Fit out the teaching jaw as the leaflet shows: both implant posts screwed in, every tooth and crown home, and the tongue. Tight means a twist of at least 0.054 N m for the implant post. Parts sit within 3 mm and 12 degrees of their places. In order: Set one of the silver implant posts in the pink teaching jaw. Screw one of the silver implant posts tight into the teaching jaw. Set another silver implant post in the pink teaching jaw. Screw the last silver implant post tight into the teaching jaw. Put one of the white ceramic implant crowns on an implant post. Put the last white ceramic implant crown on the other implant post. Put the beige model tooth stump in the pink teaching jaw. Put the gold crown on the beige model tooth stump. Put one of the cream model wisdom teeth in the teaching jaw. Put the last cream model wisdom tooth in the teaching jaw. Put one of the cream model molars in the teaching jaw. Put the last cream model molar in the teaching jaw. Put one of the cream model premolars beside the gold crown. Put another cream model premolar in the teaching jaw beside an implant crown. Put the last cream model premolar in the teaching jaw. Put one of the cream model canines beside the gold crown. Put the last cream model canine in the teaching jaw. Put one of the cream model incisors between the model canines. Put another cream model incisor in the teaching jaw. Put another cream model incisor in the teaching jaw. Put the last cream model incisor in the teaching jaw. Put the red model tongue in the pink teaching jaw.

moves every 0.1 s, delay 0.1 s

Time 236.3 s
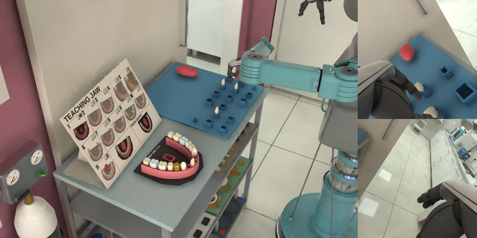C539 R652716703500600500433500574096t515488623i521606624m504606625e729702707 L565764648500600500587500451017t515476625i515430626m507456574e565699568

L501513499t500494500i500506500
L501516500t500495500i500507500
L500515500t500495500i501506500
L500510500t500495500i501507500
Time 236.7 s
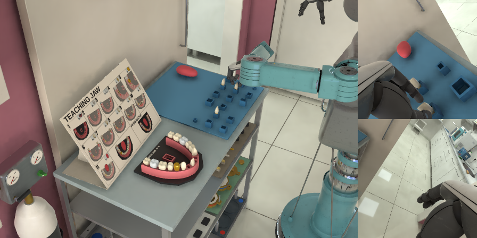C539 R652716703500600500433500574096t515488623i521606624m504606625e729702707 L565769648500600500587500451007t515469625i515438626m507456574e565702568

L500505500500500501500t500495500i501507500
Lt500499500i500504500
Lt501495498i501505498
Lt501493497i501506497m500500497
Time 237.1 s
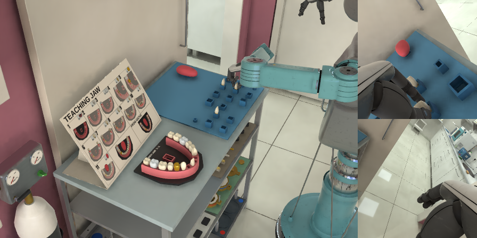C539 R652716703500600500433500574096t515488623i521606624m504606625e729702707 L565771648499600500587501451002t515467625i516443627m507456574e566703568

hold
Lm500500497
Lt500494499m500500497
L500499500m500500497
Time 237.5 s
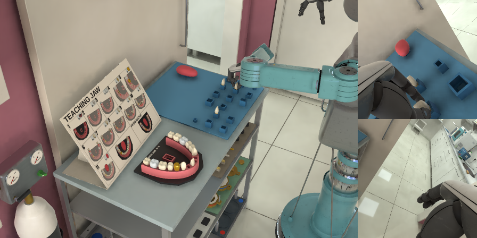C539 R652716703500600500433500574096t515488623i521606624m504606625e729702707 L565771648499600500587501451001t515466624i516443626m507456571e566704568

L500489500
L500476499m500500497
L498462496e496477493
L496456489e494472487
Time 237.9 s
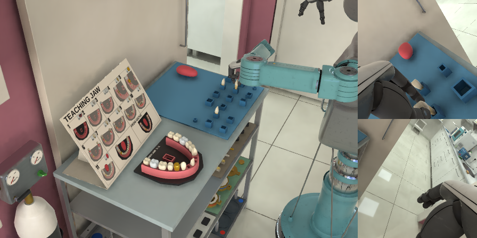C539 R652716703500600500433500574096t515488623i521606624m504606625e729702707 L565765648499600500587501451002t515466625i516443625m507456567e565701567

L490462475500499500500e491477473
L484475460e489485458
L480486451499498499500e491491452
L480493449499497499500e494495450
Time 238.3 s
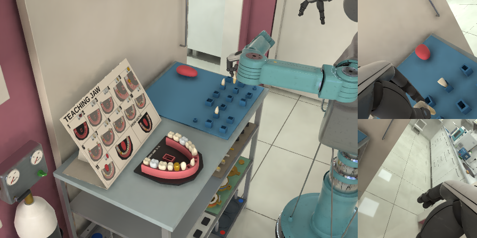C539 R652716703500600500433500574096t515488623i521606624m504606625e729702707 L560751635499600500588501452002t515466625i516443625m507456566e561692556

L480497449e497498446
L480500449500498500500e501500446
L480500448500498500500e506501448
L480500448499498500500e509501447
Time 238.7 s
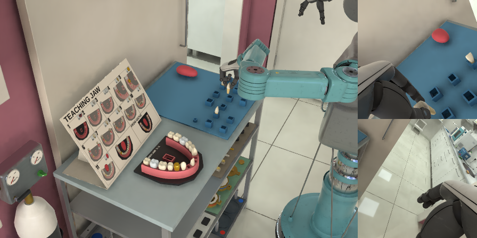C539 R652716703500600500433500574096t515488623i521606624m504606625e729702707 L551750614500600500589501455002t515466625i516443625m507456566e559691534

L480500448499498500500e513502448
L480501449500497500500e517504450
L480499449500497500500e521503451
L481500448t502494498m500500499
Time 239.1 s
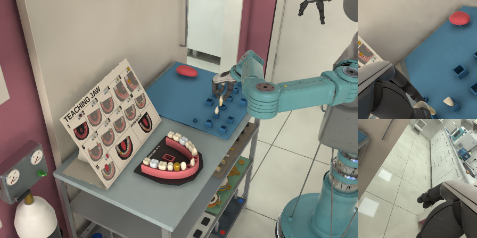C539 R652716703500600500433500574096t515488623i521606624m504606625e729702707 L542750592499600500591501459002t515466625i516443625m507456566e564692511

L480500449499498500500
L479501449499497500500
L479500449500497500500
L480499448500498500500
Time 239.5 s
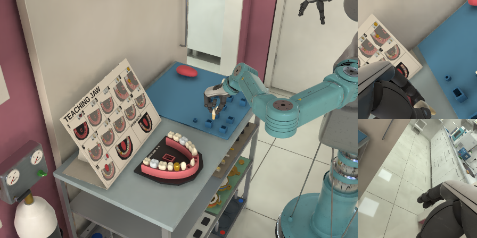C539 R652716703500600500433500574096t515488623i521606624m504606625e729702707 L533750571499600499592500461002t516466624i516443625m507456565e574694493

L480499448500498500500
L480500448500497500500
L480500449
L480500450500498500500e521505486
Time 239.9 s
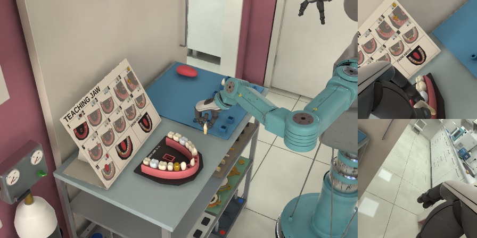C539 R652716703500600500433500574096t515488623i521606624m504606625e729702707 L524749549500600500594500465002t516466624i516443625m507456565e586696480

L482500456500498500500e516505490
L486500463499498500500e512504493
L489502472e508501496
L492504480500499501500e505501498
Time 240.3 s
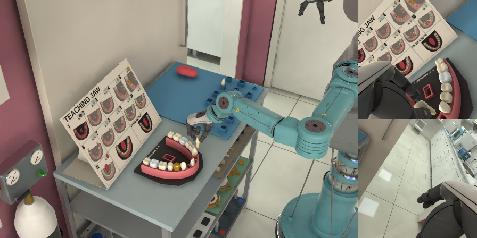C539 R652716703500600500433500574096t515488623i521606624m504606625e729702707 L517749532500600500594500467002t516466624i516443625m507456565e593697475

L496503490e503500498
Le501501500
hold
L500500500
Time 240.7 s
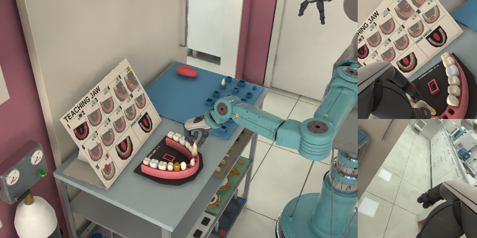C539 R652716703500600500433500574096t515488623i521606624m504606625e729702707 L515751528499600500594501467002t516466624i516443625m507456565e595698474

L499500499500499499500
L499503499500496498500
L498508499501494497500
L499515499501495497500
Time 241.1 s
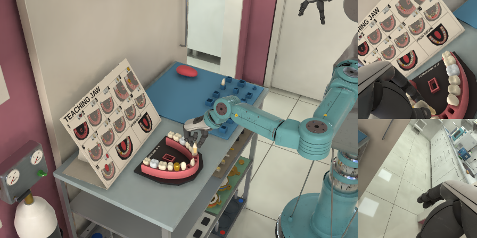C539 R652716703500600500433500574096t515488623i521606624m504606625e729702707 L515751528501600500596499471002t516466624i516443625m507456565e594698474

L500521500
L500522500
L500520500
L500519500
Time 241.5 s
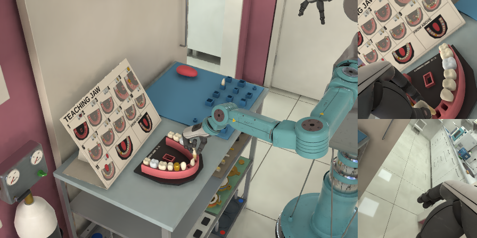C539 R652716703500600500433500574096t515488623i521606624m504606625e729702707 L515760527503600501596497474002t516466624i516443625m507456565e593698475

L500517500
L500514500
L500511500
L500508500
